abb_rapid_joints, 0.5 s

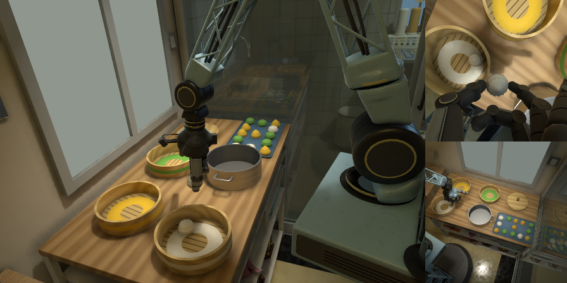R joints -16 16 -4 133 5 25 54, 535 110 148, 11 4 -99, 70 -72 5, 45, tips 0 -33 177, 30 129 153, 0 35 180, -30 -25 119. Torso joints 486. Camera 11 672 654, 55 -70 -45, -81 -58 -8
MoveAbsJ [-16.2,16.0,-4.1,132.6,4.9,25.0,53.7], vmax, fine, tool0;
g_MoveTo 44.8;
Set_thumb [0.0,-32.6,177.0];
Set_index [30.3,128.9,152.9];
Set_middle [0.0,35.5,180.2];
Set_ring [-30.3,-25.3,119.3];
Set_torso [486.2];

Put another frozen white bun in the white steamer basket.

MoveAbsJ [-30.4,19.9,-3.7,130.1,3.1,23.4,69.5], vmax, fine, tool0;
g_MoveTo 30.0;
Set_thumb [0.0,-28.9,176.8];
Set_index [30.3,129.0,152.8];
Set_middle [0.0,29.2,179.1];
Set_ring [-30.3,-25.2,119.2];
